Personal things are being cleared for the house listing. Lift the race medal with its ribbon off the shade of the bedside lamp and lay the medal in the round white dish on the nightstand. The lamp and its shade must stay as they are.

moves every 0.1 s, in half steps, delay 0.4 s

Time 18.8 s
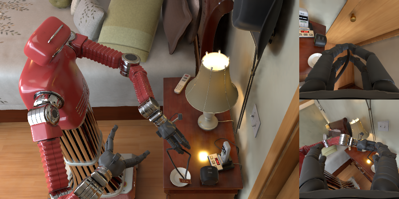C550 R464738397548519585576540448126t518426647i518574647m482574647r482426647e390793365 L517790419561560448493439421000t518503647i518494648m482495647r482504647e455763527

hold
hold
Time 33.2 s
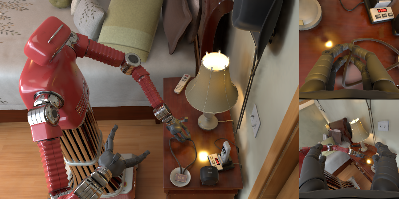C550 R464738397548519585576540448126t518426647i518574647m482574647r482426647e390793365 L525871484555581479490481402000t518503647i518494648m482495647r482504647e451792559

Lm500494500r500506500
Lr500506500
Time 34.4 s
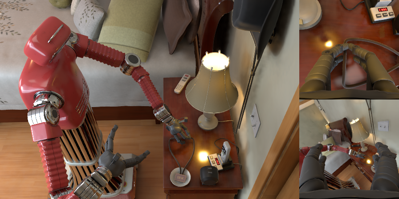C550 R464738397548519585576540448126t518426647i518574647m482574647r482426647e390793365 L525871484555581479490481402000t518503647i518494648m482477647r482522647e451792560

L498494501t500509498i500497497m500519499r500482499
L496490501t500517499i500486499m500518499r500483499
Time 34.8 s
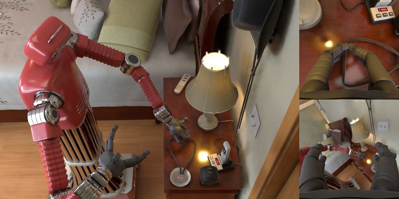C550 R464738397548519585576540448126t518426647i518574647m482574647r482426647e390793365 L525871484555581479490481402000t518503647i518494648m482464647r482535647e451792560

L475454508t500512500i500486500m500491500r500509500
L470444510t500510500i500488500m500489500r500511500
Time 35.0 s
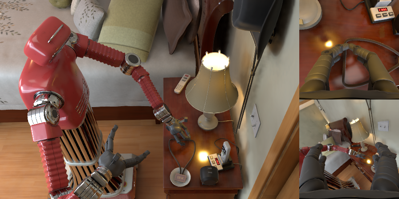C550 R464738397548519585576540448126t518426647i518574647m482574647r482426647e390793365 L525871484555581479490481402003t518510646i518492646m482478647r482522647e451791560

L462436513t500510500i500489500m500489500r500511500
L455424517t500510500i500489500m500489500r500512500
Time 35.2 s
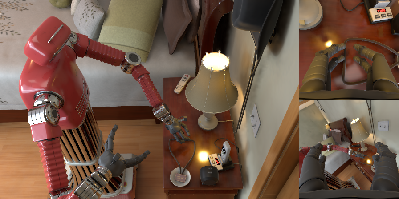C550 R464738397548519585576540448126t518426647i518574647m482574647r482426647e390793365 L523868485555581479490481402029t518523646i518478647m482479647r482521646e452790563

L455426517t500509500i500491500m500490500r500510500
L458430514
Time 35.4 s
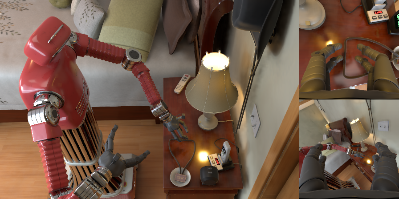C550 R464738397548519585576540448126t518426647i518574647m482574647r482426647e390793365 L520862486555581479490481402043t518530646i518471647m482472647r482527647e452787568

L468448511t500502500
L479464507
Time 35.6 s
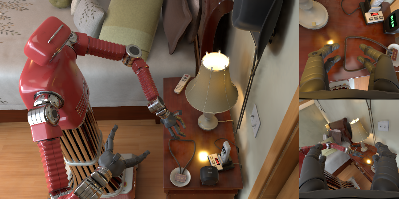C550 R464738397548519585576540448126t518426647i518574647m482574647r482426647e390793365 L515855488555581479490481402055t518536646i518465647m482466647r482534647e453785574

L489482504
hold
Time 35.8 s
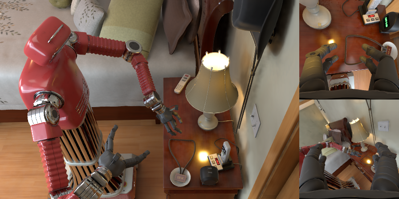C550 R464738397548519585576540448126t518426647i518574647m482574647r482426647e390793365 L511847490555581479490481402065t518541646i518460647m482461647r482539647e453782578

hold
hold
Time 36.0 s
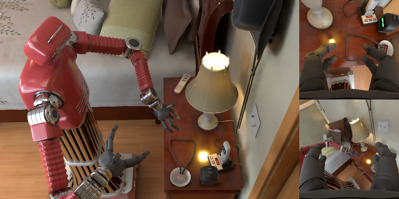C550 R464738397548519585576540448126t518426647i518574647m482574647r482426647e390793365 L508843491555581479490481402066t518541646i518459647m482460647r482540647e454780580

hold
L498496501
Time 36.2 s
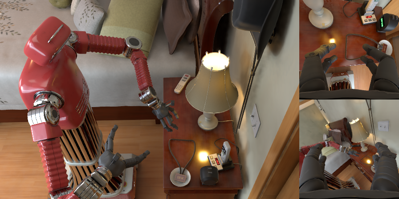C550 R464738397548519585576540448126t518426647i518574647m482574647r482426647e390793365 L508842491555581479490481402066t518541646i518459647m482460647r482540647e454780581

hold
hold
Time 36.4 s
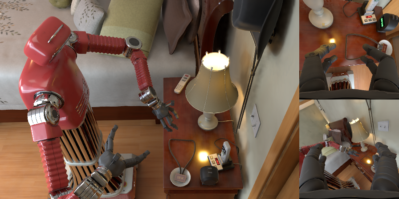C550 R464738397548519585576540448126t518426647i518574647m482574647r482426647e390793365 L508843491555581479490481402066t518541646i518459647m482459647r482540647e454780581

hold
hold
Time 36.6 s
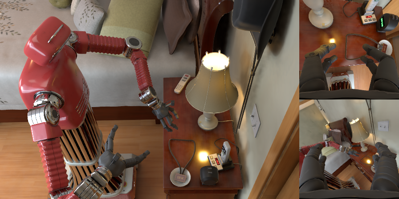C550 R464738397548519585576540448126t518426647i518574647m482574647r482426647e390793365 L508842491555581479490481402066t518541646i518459647m482459647r482540647e454780581

hold
hold
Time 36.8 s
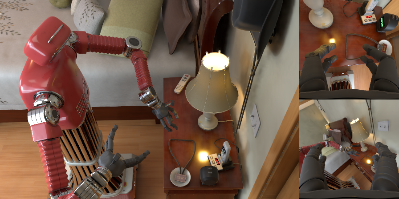C550 R464738397548519585576540448126t518426647i518574647m482574647r482426647e390793365 L508842491555581479490481402066t518541646i518459647m482459647r482540647e454780581

hold
hold
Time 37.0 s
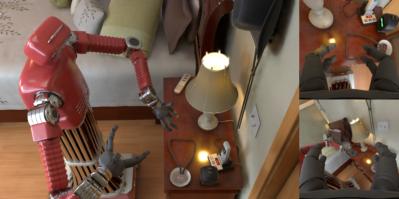C550 R464738397548519585576540448126t518426647i518574647m482574647r482426647e390793365 L508842491555581479490481402066t518541646i518459647m482459647r482540647e454780581

done
